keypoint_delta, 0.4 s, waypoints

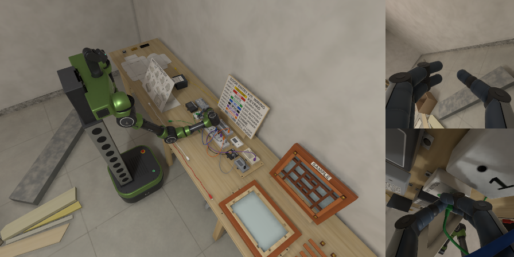R 62 1303 1165, -54 71 46, -34 31 -89, 0, tips 0 -11 145, 12 -6 141, -12 9 146. L -983 1123 1660, -96 25 10, 25 72 64, 22, tips 0 20 145, 12 -20 147, -12 -19 147. Base. Camera 1360, 0 79 62, 100 0 0

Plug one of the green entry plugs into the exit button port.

R498509501499500498499499498t500524487i500493496m500477489 L500500500499496497501502503t500499500i500499500m500499500 B500500500
